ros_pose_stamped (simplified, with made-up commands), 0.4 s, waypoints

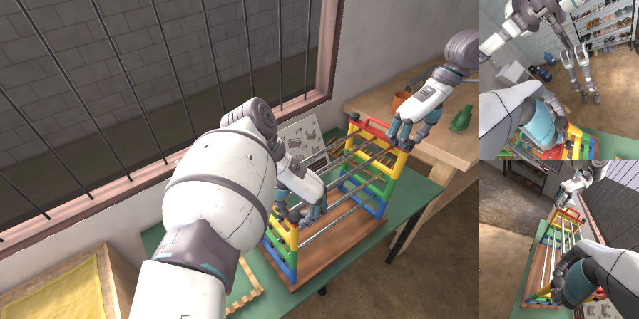R 624 -208 415, -4 -9 -100, 33 94 -9, 24, tips 21 34 153, 34 77 155, 9 78 154. L 623 212 416, 8 4 -100, 78 62 9, 24, tips 21 -34 153, 34 -78 155, 9 -78 154. Base. Camera 364 445 918, 68 -31 -67, -51 -85 -13
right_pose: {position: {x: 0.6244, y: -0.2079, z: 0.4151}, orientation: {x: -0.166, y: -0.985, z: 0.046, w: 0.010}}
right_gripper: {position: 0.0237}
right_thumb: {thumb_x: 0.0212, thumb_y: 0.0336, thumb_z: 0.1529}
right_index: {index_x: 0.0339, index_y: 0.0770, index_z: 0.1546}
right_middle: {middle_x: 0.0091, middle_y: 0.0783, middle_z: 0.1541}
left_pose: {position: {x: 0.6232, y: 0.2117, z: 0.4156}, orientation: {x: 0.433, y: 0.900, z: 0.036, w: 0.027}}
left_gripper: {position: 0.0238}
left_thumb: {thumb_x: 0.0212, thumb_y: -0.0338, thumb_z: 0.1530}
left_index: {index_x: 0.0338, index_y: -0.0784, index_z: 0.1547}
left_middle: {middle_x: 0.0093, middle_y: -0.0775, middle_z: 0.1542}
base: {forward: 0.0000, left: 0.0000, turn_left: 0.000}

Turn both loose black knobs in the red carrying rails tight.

right_pose: {position: {x: 0.6248, y: -0.2079, z: 0.4143}, orientation: {x: -0.319, y: -0.947, z: 0.041, w: 0.014}}
right_gripper: {position: 0.0265}
right_thumb: {thumb_x: 0.0212, thumb_y: 0.0326, thumb_z: 0.1529}
right_index: {index_x: 0.0340, index_y: 0.0791, index_z: 0.1547}
right_middle: {middle_x: 0.0092, middle_y: 0.0804, middle_z: 0.1542}
left_pose: {position: {x: 0.6234, y: 0.2118, z: 0.4151}, orientation: {x: 0.567, y: 0.823, z: 0.038, w: 0.027}}
left_gripper: {position: 0.0274}
left_thumb: {thumb_x: 0.0212, thumb_y: -0.0315, thumb_z: 0.1533}
left_index: {index_x: 0.0340, index_y: -0.0804, index_z: 0.1544}
left_middle: {middle_x: 0.0093, middle_y: -0.0796, middle_z: 0.1543}
base: {forward: -0.0001, left: -0.0001, turn_left: 0.000}
